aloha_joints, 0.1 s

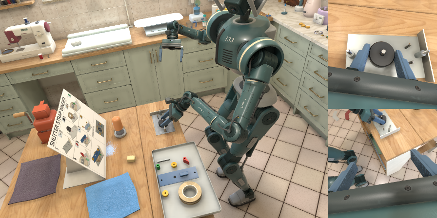R joints -3 58 20 131 -79 82 -40, 352 -244 229, 29 68 -68, 95 -29 11, 110. L joints 34 29 -68 112 1 -72 -118, 478 53 27, 72 -16 -67, -21 -98 0, 50. Torso joints 420. Base. Camera 548 1052 880, -7 -79 -61, -98 18 -13
[0.589, 0.504, -1.183, 1.951, 0.021, -1.254, -2.055, 0.46, -0.056, 1.014, 0.354, 2.289, -1.387, 1.433, -0.697, 1.00, 0.420, 0.000, 0.000, 0.000]

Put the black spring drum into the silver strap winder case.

[0.589, 0.496, -1.186, 1.946, 0.009, -1.268, -2.052, 0.60, -0.055, 1.015, 0.353, 2.288, -1.387, 1.433, -0.697, 1.00, 0.420, 0.000, 0.000, 0.000]
